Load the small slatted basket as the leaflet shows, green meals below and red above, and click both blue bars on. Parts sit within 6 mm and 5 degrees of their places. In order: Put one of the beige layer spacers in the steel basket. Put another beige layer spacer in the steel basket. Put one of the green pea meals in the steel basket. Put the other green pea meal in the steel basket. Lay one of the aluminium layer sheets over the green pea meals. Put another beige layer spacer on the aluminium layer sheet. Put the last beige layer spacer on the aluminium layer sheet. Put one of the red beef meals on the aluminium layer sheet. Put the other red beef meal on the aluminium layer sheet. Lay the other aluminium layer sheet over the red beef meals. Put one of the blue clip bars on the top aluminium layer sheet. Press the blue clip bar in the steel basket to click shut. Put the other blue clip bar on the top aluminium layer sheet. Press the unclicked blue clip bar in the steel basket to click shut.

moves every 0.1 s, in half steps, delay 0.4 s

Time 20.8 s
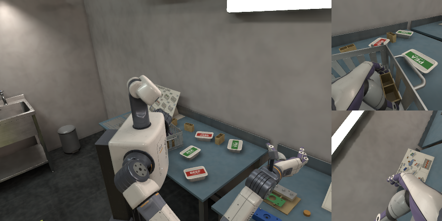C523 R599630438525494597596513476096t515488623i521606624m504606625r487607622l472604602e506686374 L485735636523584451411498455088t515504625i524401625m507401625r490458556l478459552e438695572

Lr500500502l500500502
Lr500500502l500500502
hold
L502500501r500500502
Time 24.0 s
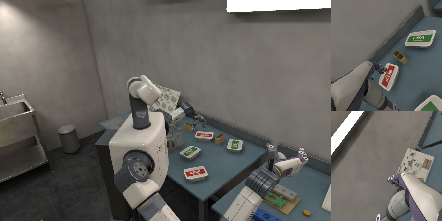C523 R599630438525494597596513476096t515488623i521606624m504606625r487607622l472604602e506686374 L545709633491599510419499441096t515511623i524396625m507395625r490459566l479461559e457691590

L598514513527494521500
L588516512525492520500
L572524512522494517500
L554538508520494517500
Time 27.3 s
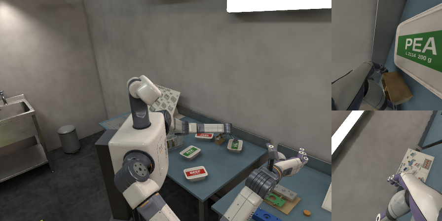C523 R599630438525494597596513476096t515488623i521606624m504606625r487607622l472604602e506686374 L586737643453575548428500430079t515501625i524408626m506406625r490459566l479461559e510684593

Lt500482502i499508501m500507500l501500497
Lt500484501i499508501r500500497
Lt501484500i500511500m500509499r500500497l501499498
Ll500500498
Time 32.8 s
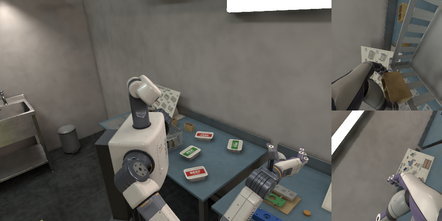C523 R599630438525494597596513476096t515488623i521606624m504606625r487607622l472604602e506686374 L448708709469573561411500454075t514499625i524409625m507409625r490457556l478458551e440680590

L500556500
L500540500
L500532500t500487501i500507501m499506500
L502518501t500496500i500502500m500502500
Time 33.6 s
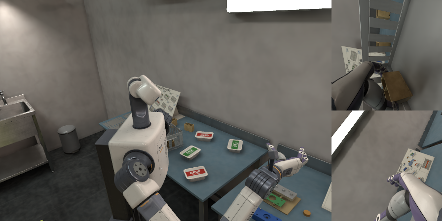C523 R599630438525494597596513476096t515488623i521606624m504606625r487607622l472604602e506686374 L448735709469572562411500455076t515499625i524409625m506408625r490457556l478458551e448685591

Lt500508499i500491500m500489500r500502506l501503503
Lm500493500r500501505l501502505
Li500499500r500501503l500501503
Lr500500502l500500502
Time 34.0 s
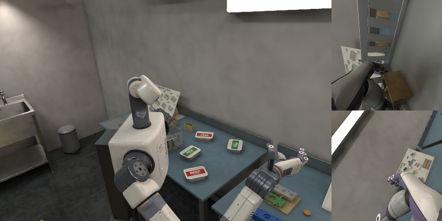C523 R599630438525494597596513476096t515488623i521606624m504606625r487607622l472604602e506686374 L448735709469572562411500455088t515505624i524402625m507402625r490458556l478458551e448685591

Lr500500502l500500502
L502500501r500500502
Lr500500502
L504500501r500500502l500500502
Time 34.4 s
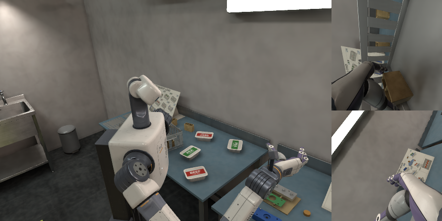C523 R599630438525494597596513476096t515488623i521606624m504606625r487607622l472604602e506686374 L448735709469572562411500455096t515511624i524396625m507395625r490459562l478461556e448685591

L504500501r500500502
hold
Lr500501501l501500501
hold
hold
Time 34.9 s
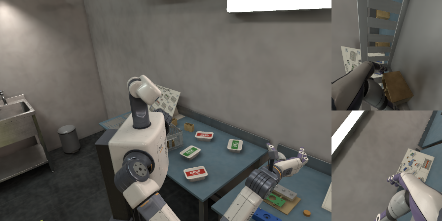C523 R599630438525494597596513476096t515488623i521606624m504606625r487607622l472604602e506686374 L449735709469572562411500455096t515511624i524396625m507395625r490459565l478461558e448685591

L500478500
L500452500e486502491
L502426499
L511416493
L533412481497506497500
L557420465492510493500
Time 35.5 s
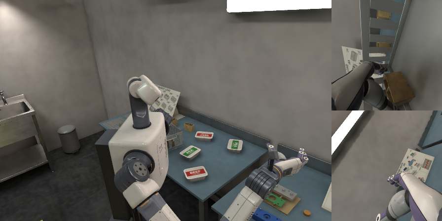C523 R599630438525494597596513476096t515488623i521606624m504606625r487607622l472604602e506686374 L449731709469572562411500455096t515511624i524396625m507395625r490460566l479461559e447685590

L579438453486514490500
L590458446485516489500
L597476442485518489500
L602486441484518491500
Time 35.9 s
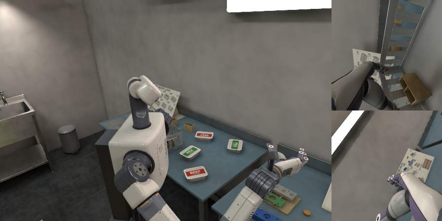C523 R599629438525494597596513476096t515488623i521606624m504606625r487607622l472604602e506686374 L455714705472574561409501458096t515511624i524396625m507395625r490460566l479461560e441684587

L600494441484516491500
L602498441484516491500e522518496
L602502441484518491500e525518499
L604502442481518492500e526514504
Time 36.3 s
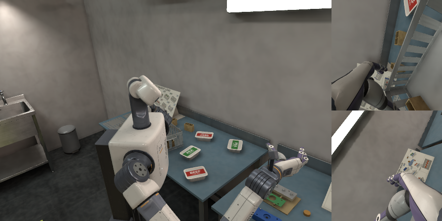C523 R599630438525494597596513476096t515488623i521606624m504606625r487607622l472604602e506686374 L474708694484581556405503468096t515511624i524396625m507395625r490460566l479461560e441686585

L602502441481518492500
L599502443483516493500
L599506443483518493500
L599506443483518495500
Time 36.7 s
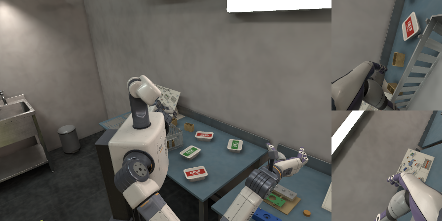C523 R599630438525494597596513476096t515488623i521606624m504606625r487607622l472604602e506686374 L494708682494588548403506478096t515511624i524396625m507395625r490460566l479461560e445690585

L600508441483518495500
L602510441483516495500
L599512443483516495500
L599514445482518497500
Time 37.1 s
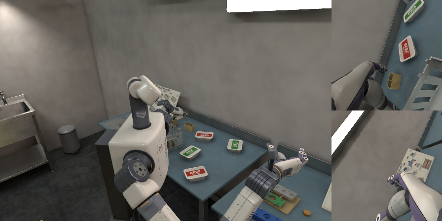C523 R599630438525494597596513476096t515488623i521606624m504606625r487607622l472604602e506686374 L515709670503593537401508489096t515511624i524396625m507395625r490460566l479461560e450691586

L599516443482518497500
L601518443482518497500
L601518443482518497500
L599520443482518497500
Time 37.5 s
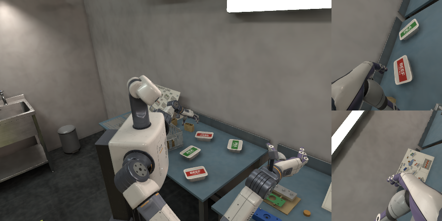C523 R599630438525494597596513476096t515488623i521606624m504606625r487607622l472604602e506686374 L532711659509596527401510498096t515511624i524396625m507395625r490460566l479461560e456693588

L599520443482518499500
L599520445482518499500
L601520445484518499500
L601522443484518499500
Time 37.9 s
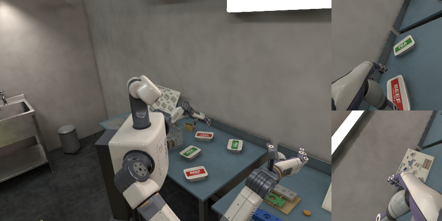C523 R599630438525494597596513476096t515488623i521606624m504606625r487607622l472604602e506686374 L555716646513598512401512510096t515511624i524396625m507395625r490460566l479461560e469693592

L601522443484518499500
L601522443482518499500
L601522443483518501500
L599522445483518501500
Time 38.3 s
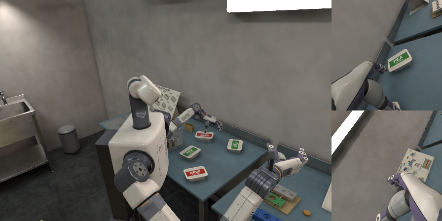C523 R599630438525494597596513476096t515488623i521606624m504606625r487607622l472604602e506686374 L575720634514599499403514521096t515511624i524396625m507395625r490460566l479461560e483691594

L586518451485516500500
L571514461487512500500
L541506477
L516502490498502499500
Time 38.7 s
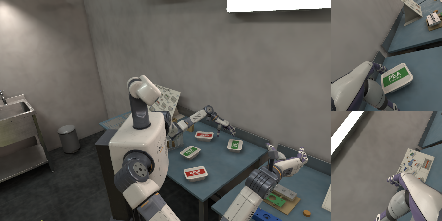C523 R599630438525494597596513476096t515488623i521606624m504606625r487607622l472604602e506686374 L593724624512598487406516530096t515511624i524396625m507395625r490460566l479461560e497689594

hold
hold
L500500500
Lt500501500i500498500
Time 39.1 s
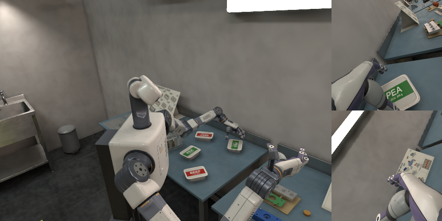C523 R599630438525494597596513476096t515488623i521606624m504606625r487607622l472604602e506686374 L605726617511597479408518536096t515511624i524396625m507395625r490460566l479461560e513684592

Lt500507497i499491496m499495498r500500506l500500501
Lt500516492i498486493m499487493r498492527l500500515
Lt501521487i497480486m498481488r495455548l497481540
Lt500519486i498479484m498481486r493420536l492439540
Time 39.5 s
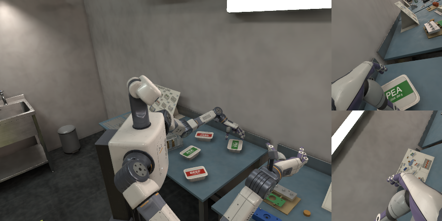C523 R599630438525494597596513476096t515488623i521606624m504606625r487607622l472604602e506686374 L605726617511597479408518536096t515511623i524395625m507395625r490460566l479461560e513684591

Lr498419512l488417511
Lm499492494r503448491l493435488
Lt497501498r504481491l499471482
Lt499500499r502494496l501491490
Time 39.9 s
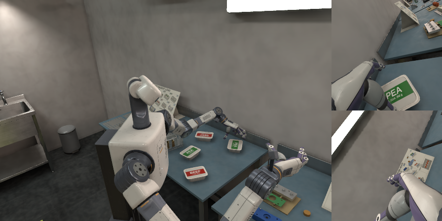C523 R599630438525494597596513476096t515488623i521606624m504606625r487607622l472604602e506686374 L605726617511597479408518536096t515528614i522380617m505381617r484440607l478456588e513684591

L501514498t501493507i500513510m500512510r501511509l503508507
L503540497t502489509r500511509l502507507
L504560495t501489509i500513510m500513510r500512509
L503566497t500490506m500506504l501502503
